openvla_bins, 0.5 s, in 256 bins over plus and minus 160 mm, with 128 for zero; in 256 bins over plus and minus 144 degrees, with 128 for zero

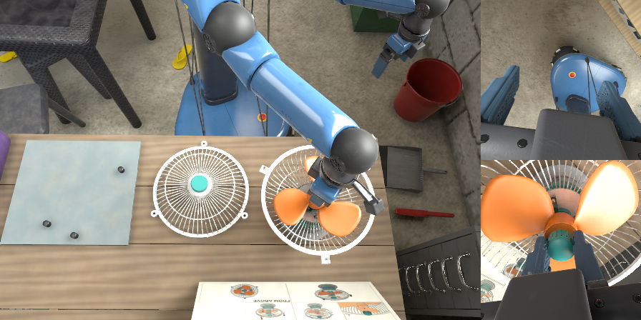R 176 72 771, -2 39 92, 60 -73 32, 30. L 426 -273 1005, -2 38 92, -82 52 -23, 94. Base. Camera 918, 2 -38 -92

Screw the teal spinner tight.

128 128 129 128 127 126 115 128 128 128 128 128 128 255 128 128 128
